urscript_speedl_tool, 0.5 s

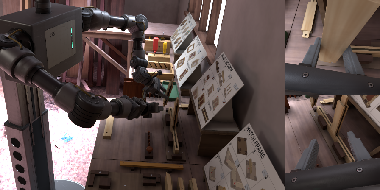R 119 766 1246, 49 46 74, 87 -37 -34, 56. L 206 856 1564, 79 61 7, -8 21 -97, 41. Base. Camera 1015, 3 49 87, 100 -7 0

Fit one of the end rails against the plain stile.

speedl(in_tool([0.000, 0.000, 0.000, 0.00, 0.00, 0.00]), a=5) # right
rq_move(124) # right
speedl(in_tool([0.022, -0.013, 0.053, -0.09, 0.21, -0.37]), a=5) # left
rq_move(183) # left
set_base([0.000, 0.000, 0.000])
